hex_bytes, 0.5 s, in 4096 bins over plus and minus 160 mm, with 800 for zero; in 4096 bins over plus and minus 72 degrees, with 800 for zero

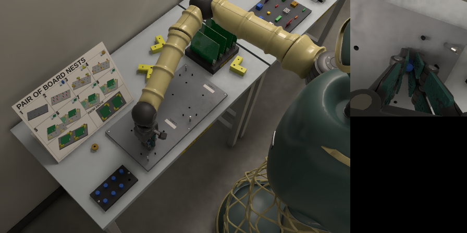R -107 1294 632, -1 100 0, -69 0 -73, 11. Base. Camera 1317, 0 86 50, 100 0 0

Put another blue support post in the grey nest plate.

8028067D2800800800BA8800800800
